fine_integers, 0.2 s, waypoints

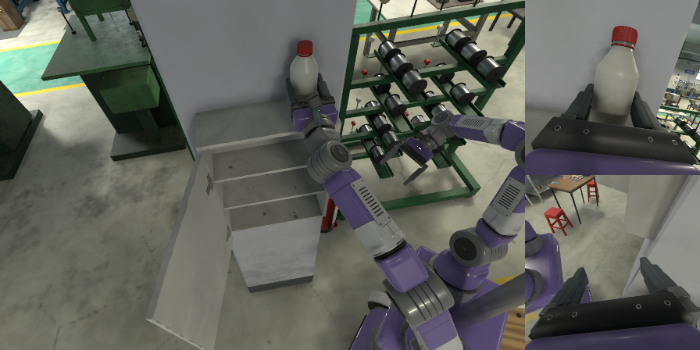R 337 -268 1322, 32 78 -54, 95 -27 18, 94. L 585 -51 1734, 70 -69 17, -71 -71 0, 64. Camera 279 473 2168, 41 -45 -79, -80 -59 -8
33700,-26842,132227,-18642,-15488,-11742,9400,58496,-5107,173375,15823,-6520,18857,6362

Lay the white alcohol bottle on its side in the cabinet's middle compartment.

33701,-26837,132234,-18642,-15489,-11743,9400,58499,-5085,173375,15829,-6508,18850,2683
